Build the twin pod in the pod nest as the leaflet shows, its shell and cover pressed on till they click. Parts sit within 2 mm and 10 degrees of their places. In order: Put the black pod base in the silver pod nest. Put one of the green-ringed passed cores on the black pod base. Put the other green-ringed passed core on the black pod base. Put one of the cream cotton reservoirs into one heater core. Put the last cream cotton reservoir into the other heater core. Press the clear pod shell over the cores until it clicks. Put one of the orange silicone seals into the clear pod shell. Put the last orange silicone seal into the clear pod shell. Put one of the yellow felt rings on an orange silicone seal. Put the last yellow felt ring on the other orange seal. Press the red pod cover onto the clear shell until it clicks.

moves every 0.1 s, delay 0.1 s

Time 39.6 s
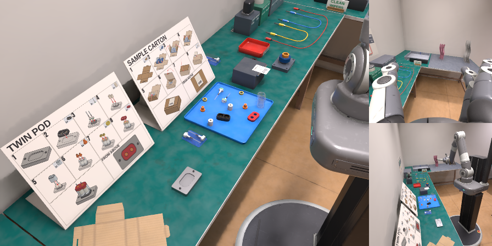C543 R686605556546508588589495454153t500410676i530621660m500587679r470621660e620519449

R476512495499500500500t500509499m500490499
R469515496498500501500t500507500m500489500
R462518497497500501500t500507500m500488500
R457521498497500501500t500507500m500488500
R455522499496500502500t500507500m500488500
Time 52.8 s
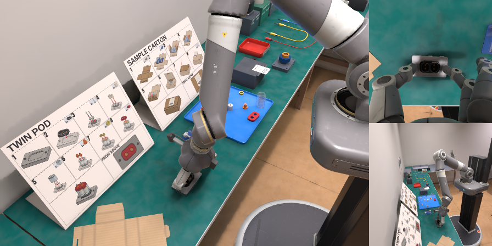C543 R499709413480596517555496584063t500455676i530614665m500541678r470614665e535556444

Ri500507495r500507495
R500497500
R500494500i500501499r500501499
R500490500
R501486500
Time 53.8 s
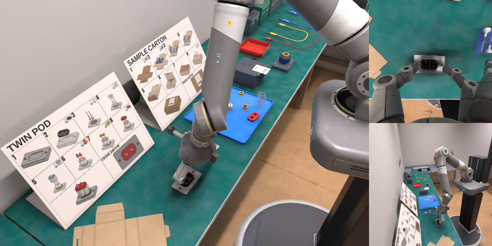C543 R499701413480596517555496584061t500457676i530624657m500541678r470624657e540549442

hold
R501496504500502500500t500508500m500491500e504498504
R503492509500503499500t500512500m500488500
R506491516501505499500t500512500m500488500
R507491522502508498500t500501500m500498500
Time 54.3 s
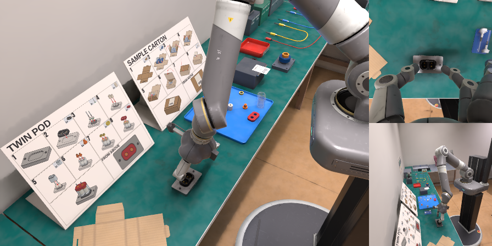C543 R499700415481597517556496583049t500462676i530624657m500534678r470624657e542548444

R509493529502511498500t500504499i500497502m500493498r500497502
R510494535503513498500t500503500i500501500m500496500r500501500e511493508
R512495539504514497500e510495510
R512496541504514497500t500504501
R512497542505515498500t500502500i500499501m500497499r500499501
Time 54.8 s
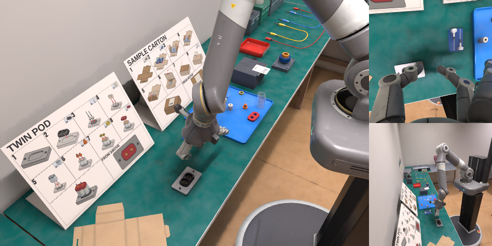C543 R506695434490596526574489566033t500470676i530625656m500526678r470625656e549542448

R513497542505515498500t500505499i500494505m500492498r500494505
R513498541505515499500t500501500i500499500m500501500r500499500
R512499542506515499500i500501499m500503501r500501499e505501508
R512499542506514499500e503503509
R512500542506514499500e502503508
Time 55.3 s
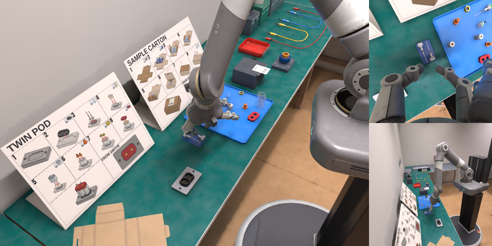C543 R512694456500594535588483544028t500472676i530623658m500524678r470623658e552542451

R513500542507515499500e500504507
R513501541507515500500e499505506
R513501541507514500500e498506506
R513501542508514500500e497507507
R513502542508513501500e497509508
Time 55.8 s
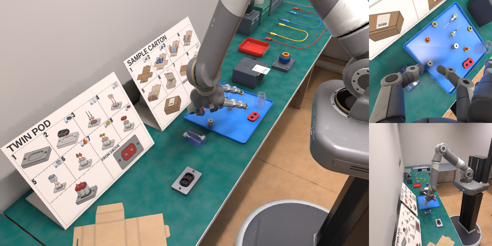C543 R520695482514588545597479512030t500472676i530625657m500525678r470625657e553545456

R512502542508513501500e496510508
R513503542509513501500e495511508
R512503541509513501500e494512508
R512504541509513502500e493514508
R512504541510513502500e493515508
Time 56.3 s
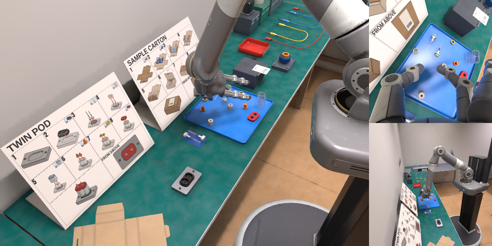C543 R528696505525581553597481484030t500472676i530625657m500525678r470625657e550551461

R513506540510512502500e493517509
R511506538509510502500
R510507533508509502500
R509508528507508502500
R507509523506506501500
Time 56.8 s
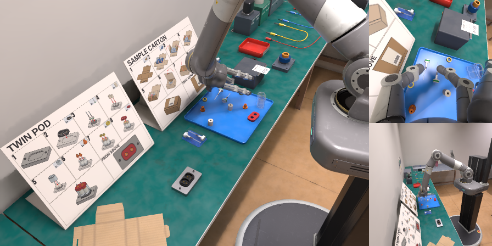C543 R534700526534573560591489461030t500472676i530625657m500525678r470625657e547560466

R505510517505504501500
R503510509503503501500
R501509503
R500505501
hold
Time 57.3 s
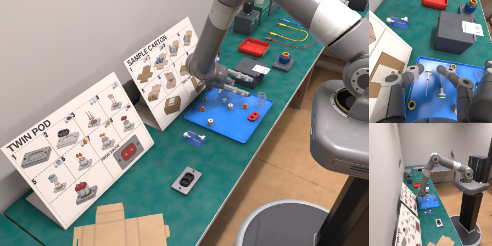C543 R536704533537570561589493455030t500472676i530625657m500525678r470625657e544566468

R500500499
hold
R500501500
R500504500500499500500
R499507499
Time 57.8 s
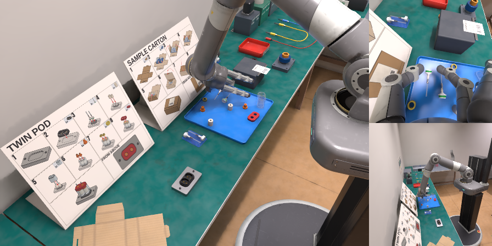C543 R536705533537570562589493455030t500472676i530625657m500525678r470625657e544566468

R498510497501499500500
R498512497501499500500e496511503
R499512498e497510504
R500510500
R500507500
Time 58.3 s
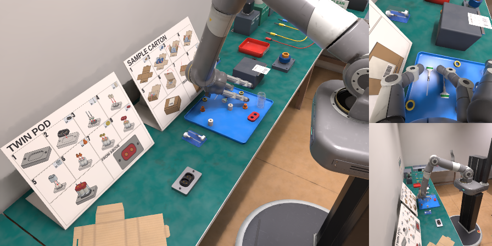C543 R536711532536569563590493456030t500472676i530625657m500525678r470625657e542571469

R500505500
hold
hold
Rt500503500m500496500
Rt500504500m500495500
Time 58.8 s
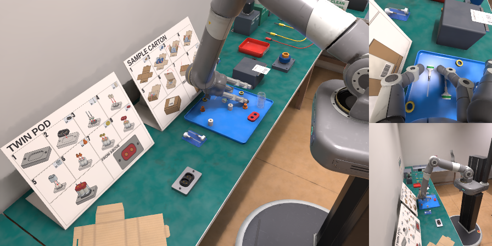C543 R535712532536569563590494456030t500473676i530625657m500525678r470625657e541573469

Rm500495500
Rt500504500m500495500
Rt500504500m500495500
Rt500504500m500495500
Rt500504500m500494500
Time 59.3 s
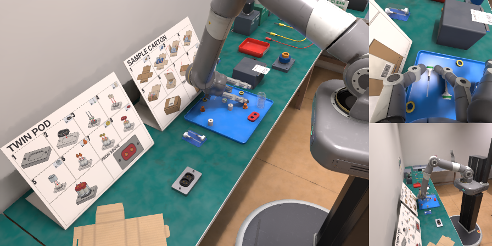C543 R535712532536569563590494456018t500477676i530625657m500518678r470625657e541573469

Rt500501500m500497499
Rt500504499i500496504m500493497r500496504
Rt500505498i500493506m500491496r500493506
Ri500493506r500493506
Rt500507498i500492506m500492497r500492506
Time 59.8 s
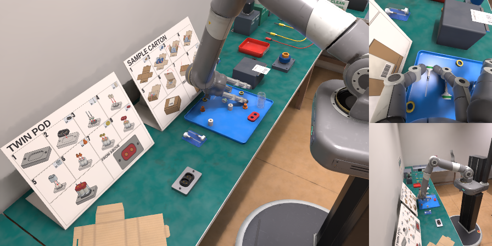C543 R535712532536569563590494456015t500478676i530620661m500516678r470620661e541573469

Ri500492506r500492506
R501500499t500506498i500492506r500492506
R501498499i500492505r500492505
R500495500t500506498i500492505r500492505
R500491500i500492505r500492505
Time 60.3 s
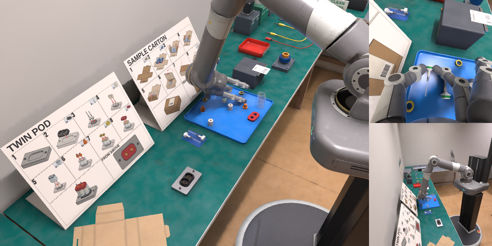C543 R536712532536569563590493456014t500479676i530608670m500515677r470609669e541572469

R499487498499500500500t500505498i500492504m500494498r500492505
R498484494498500501500t500503499i500497501m500497499r500496502
R496484485495500503500i500501499r500501499
R493485475491500506500i500506496r500505497
R490487467488500508500i500507496r500506496
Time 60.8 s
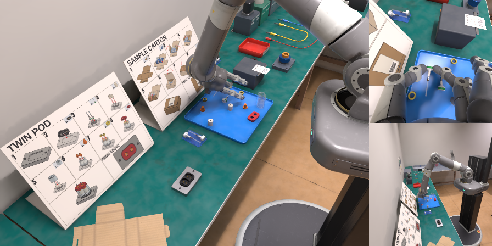C543 R534704527533574559590494457014t500479675i530602673m500516678r470603673e545564467

R488489462486500508500e525473502
R488490460485501508500t500504499i500502499m500495499r500501499e527476504
R488491460485501509500i500498501m500494498r500498501e526479504
R487492459484501510500t500505499i500495503m500493498r500495503
R487494458484501509500t500505498i500493504m500492497r500493504
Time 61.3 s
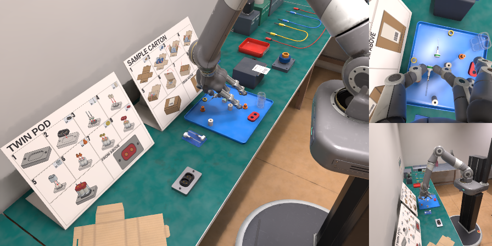C543 R527699505520591537590498457013t500479676i530606670m500515678r470606670e557550467

R487495459484500509500i500492504r500492504
R487495459484500509500t500506498i500493504r500493503
R488495459484501509500i500495503r500495502
R488496459484501510500
R487497459484500510500
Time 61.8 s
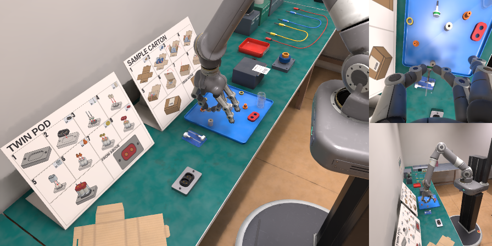C543 R519696479501600507590502456012t500480675i530597676m500515678r470596675e572544472

R487498459484500509500
R487498458483501509500i500499500r500499501
R487499458483501509500
R488499459484500510500
R487500459484500510500
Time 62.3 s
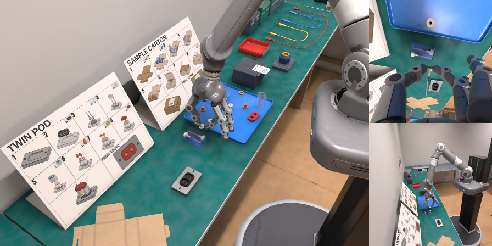C543 R512695455485596478589504455012t500480675i530595676m500515678r470595676e582550483

R487500458483500509500
R487501458483500509500
R487502459484501509500
R487503458484501509500
R488505458484500509500
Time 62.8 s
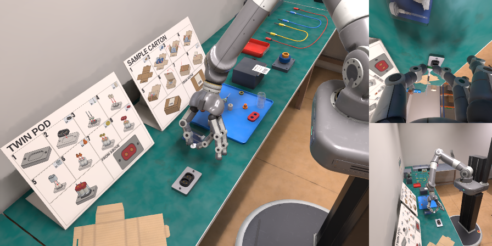C543 R505695434471584455588505453012t500480675i530595676m500515678r470595676e588565494

R488506461484500509500
R489508465486501508500
R491511470488501507500
R494517480492500505500
R498521492
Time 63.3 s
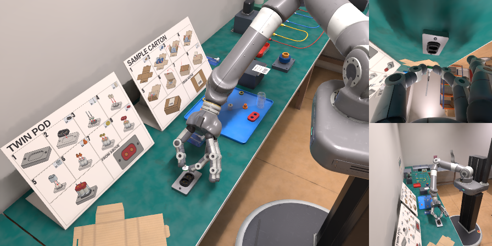C543 R499699415460566436587505452012t500480675i530595676m500515678r470595676e592593505

R499518498
R500513499t500503499i500502499m500495499r500502499
R500507500t500502499i500507497m500497499r500507497
Ri500510495r500510495
Ri500510495r500510495
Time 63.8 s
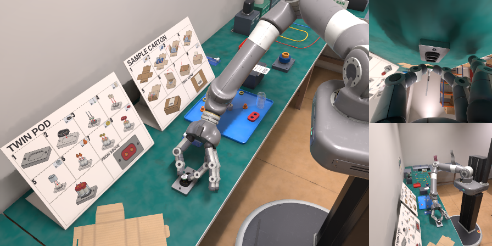C543 R498706414460564435587506451013t500479675i530601673m500515678r470601674e591604506

Ri500507495r500508495
hold
R501501500500501499500i500503498r500503498
R501502500
R500503500
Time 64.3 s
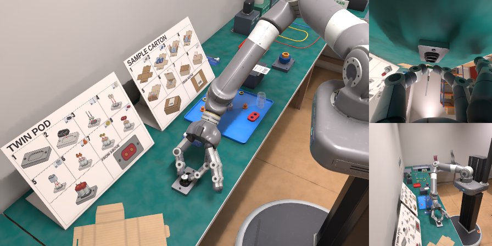C543 R499707414460565435587505451013t500479675i530609668m500515678r470609669e590603506

R500504501
R500504501
R500504500
hold
R500502500
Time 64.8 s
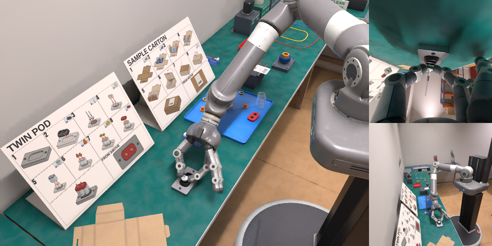C543 R499708414460565435587505451013t500479675i530609668m500515678r470610668e590605506

hold
Rt500504499r500499500
Rt500505498i500497502m500495499r500497502
Ri500495503r500495503
Rt500506498i500493504m500494498r500493504
Ri500493504m500493498r500492504
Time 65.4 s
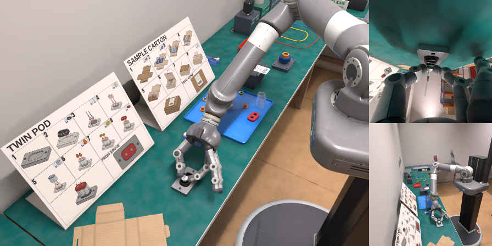C543 R499709414460565435587505451013t500479675i530607670m500515677r470607670e590605506

Rt500504499m500495499r500495502
Rt500501500i500501499m500498500r500502499
Rt500499500i500505497m500501500r500506497
Rt500498500m500503500
Rt500497500m500504500
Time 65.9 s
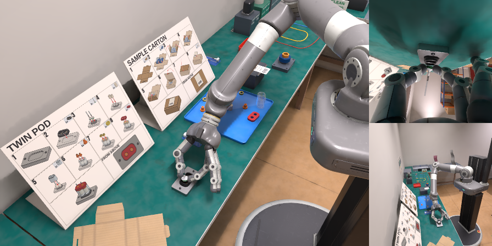C543 R499709414460565435587505451014t500478676i530604671m500515677r470604671e590605506

Rt500496499m500505500
Rt500495500i500509494m500510501r500509494
Rt500498500i500513491m500511502r500513491
Rt500499500i500513491m500507501r500513491
Ri500510492m500502500r500510492
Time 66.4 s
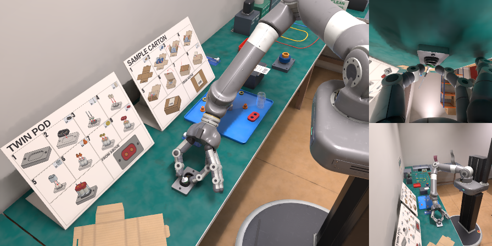C543 R499709414460565435587505451027t500474675i530613666m500523678r470613666e590605506

Ri500507495m500499500r500507494
hold
R500499500i500503498r500503498
R500495500
R500492500
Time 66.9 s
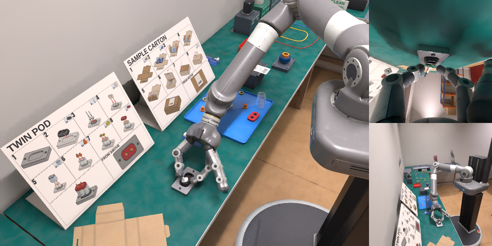C543 R499709414460565435587505451028t500474675i530625657m500525678r470624657e590605506

R500488500
R500485499
R500487500
R500491500
R500495500
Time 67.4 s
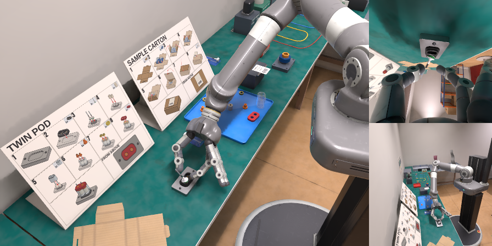C543 R499702414460565436587505451028t500474675i530624658m500525678r470625657e592599506

hold
hold
hold
R500494500502499501500m500498499
R499487499504497502500t500503499i500499501m500494498r500498502
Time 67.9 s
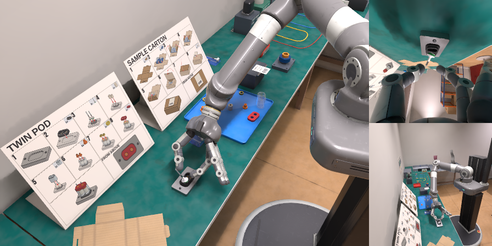C543 R499701414460565436587505451028t500474675i530624658m500525678r470625657e592599506

R498484498508494503500t500499500i500501499m500499500r500500499
R498484498513491505500t500502499i500499500m500496499r500499501
R497486497517488507500t500504499i500495504m500494498r500495504
R496487496519484508500i500492507r500492506
R496489496521482507500t500500501i500506495m500502502r500504497
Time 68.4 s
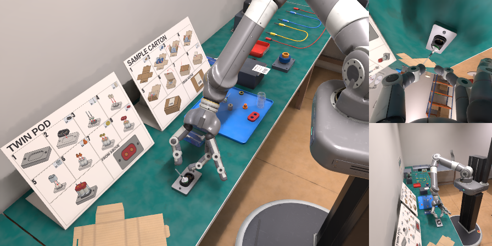C543 R498693413463575445592523470019t500476674i530617663m500518676r470620661e582578499

R496491497522481506500i500508493m500502502r500506495
R496492496522480505500t500502500i500504496m500497500r500501499
R496493497521479504500t500500501i500503497m500502501r500503497
R496495497520478503500m500503501r500502498
R496496497520478502500e478474453
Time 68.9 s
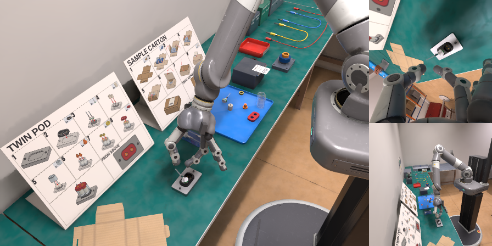C543 R495689412472591468590536525020t500477676i530623658m500519678r470623658e563547469

R495497496520478500500
R495498495520477499500
R496500497519476498500
R496500497518476496500
R496502496517477495500
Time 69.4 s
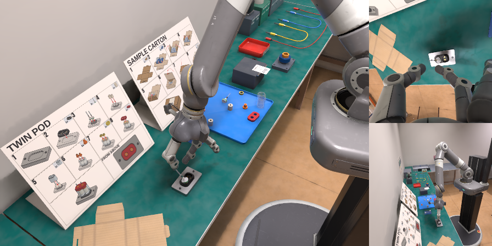C543 R493688410483598493567517572022t500476676i530624657m500521678r470624657e553542453

R496504496516477494500
R497505497514480494500
R497506497512483494500
R497507498510485495500
R498508498507488495500
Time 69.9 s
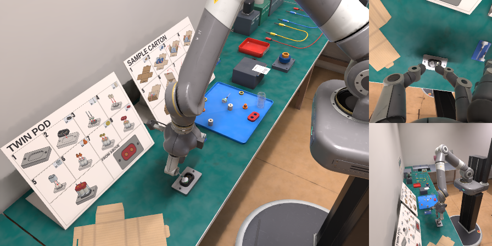C543 R491690409492599512539492592022t500476676i530624657m500521678r470624657e544546446

R499509498505492496500
R500510499503496498500
R500512501
R500514502
R499513503
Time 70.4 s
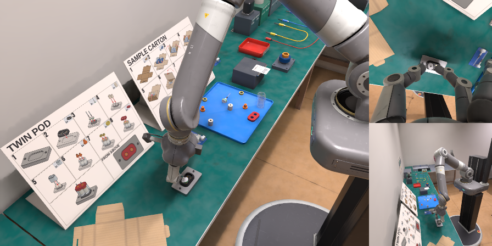C543 R491697409496598518528484595022t500476676i530624657m500521678r470624657e538552443

R500511502500500500500
R500506501
hold
hold
hold
Rt500504500m500496500
